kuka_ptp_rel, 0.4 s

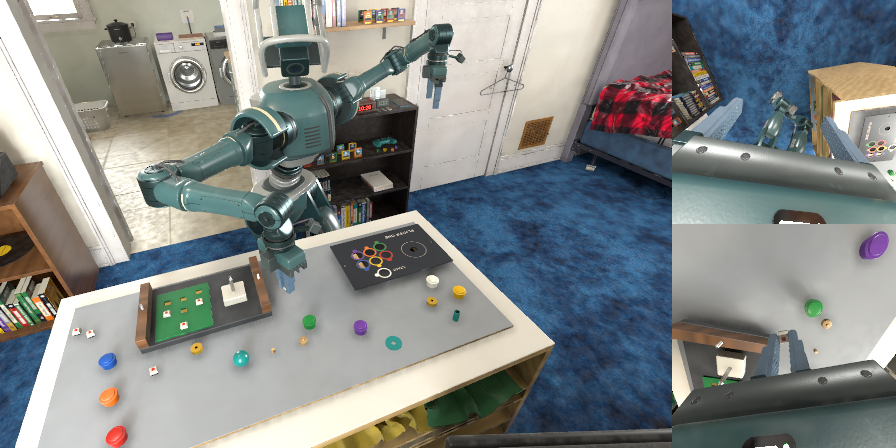R joints 80 95 -78 107 -88 90 -65, 341 -498 971, 1 1 -100, 97 -23 1, 14. L joints 129 69 -96 105 113 -114 71, 370 347 1172, 0 0 -100, 50 -86 0, 110. Torso joints 392. Base. Camera 761 -941 1573, -43 69 -58, 85 52 -2

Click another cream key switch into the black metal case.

R: PTP_REL {A1 5.28, A2 18.96, A3 -2.56, A4 4.27, A5 2.07, A6 2.52, A7 -5.32}
R: GRIP(0.3)
L: PTP_REL {A1 -0.23, A2 0.24, A3 -0.13, A4 0.36, A5 -0.20, A6 0.33, A7 0.00}
SET_torso({t1 2.8})
